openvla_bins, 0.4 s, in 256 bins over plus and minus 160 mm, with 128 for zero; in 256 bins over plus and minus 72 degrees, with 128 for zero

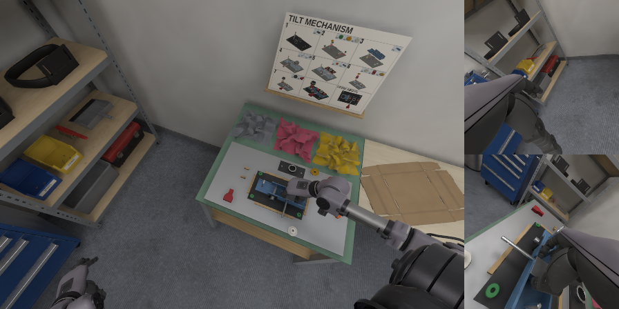R 254 186 872, 0 47 88, -92 -34 18, 21, tips 14 22 124, 23 70 125, 5 45 63, -12 43 56, -28 40 51. L -447 408 664, 0 50 87, 58 71 -41, 96, tips 15 12 123, 26 -105 124, 5 -106 125, -16 -106 122, -40 -102 103. Base. Head -36 60. Camera 1668, 0 -50 -87

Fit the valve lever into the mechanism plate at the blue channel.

128 128 128 128 128 128 55 123 102 136 130 154 138 128 128 128 128 128 128 128 128 128 128 128 128 128 128 128 255 128 128 128 128 128 128 128 128 128 128 128 128 128 128 128 128 128 128 128 128
